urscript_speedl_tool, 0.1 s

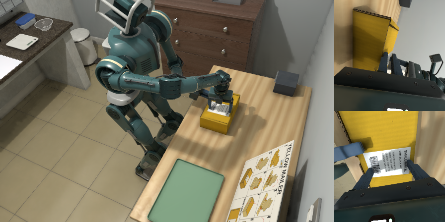R 187 1061 928, 3 100 -2, 94 -3 -34, 94. L 160 1058 1007, 90 29 -34, 28 -96 -10, 11. Base. Camera 1153, -6 75 66, 100 8 0

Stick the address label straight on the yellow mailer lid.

speedl(in_tool([-0.083, -0.011, -0.128, 0.00, 0.00, 0.00]), a=5) # right
rq_move(36) # right
speedl(in_tool([0.093, 0.099, -0.001, 0.02, 0.20, -0.08]), a=5) # left
rq_move(196) # left
set_base([0.000, 0.000, 0.00])
